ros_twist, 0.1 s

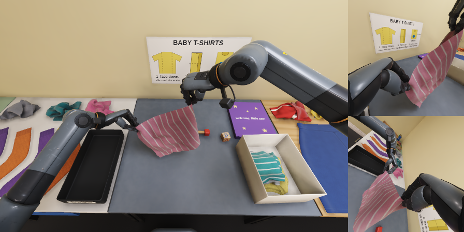R 511 -57 391, 23 2 -97, 43 90 12, 0, tips 13 40 123, 24 49 124, 6 52 126, -13 48 121. L 512 160 233, -18 -66 -73, -94 33 -6, 0, tips 14 -41 123, 24 -49 124, 6 -49 125, -13 -48 121. Base. Head 0 49. Camera 128 0 748, 66 0 -75, 0 -100 0

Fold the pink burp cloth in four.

right_twist: {linear: {x: -0.027, y: -0.007, z: -0.048}, angular: {x: 0.15, y: 0.07, z: -0.45}}
right_gripper: {position: 0.000}
right_thumb: {thumb_x: 0.000, thumb_y: 0.000, thumb_z: 0.000}
right_index: {index_x: 0.000, index_y: 0.000, index_z: 0.000}
right_middle: {middle_x: 0.000, middle_y: 0.000, middle_z: 0.000}
right_ring: {ring_x: 0.000, ring_y: 0.000, ring_z: 0.000}
left_twist: {linear: {x: -0.024, y: 0.041, z: 0.036}, angular: {x: 0.25, y: -0.10, z: 0.11}}
left_gripper: {position: 0.000}
left_thumb: {thumb_x: 0.000, thumb_y: 0.000, thumb_z: 0.000}
left_index: {index_x: 0.000, index_y: 0.000, index_z: 0.000}
left_middle: {middle_x: 0.000, middle_y: 0.000, middle_z: 0.000}
left_ring: {ring_x: 0.000, ring_y: 0.000, ring_z: 0.000}
cmd_vel: {linear: {x: 0.000, y: 0.000}, angular: {z: 0.00}}
head: {pan: 0.00, tilt: 0.00}
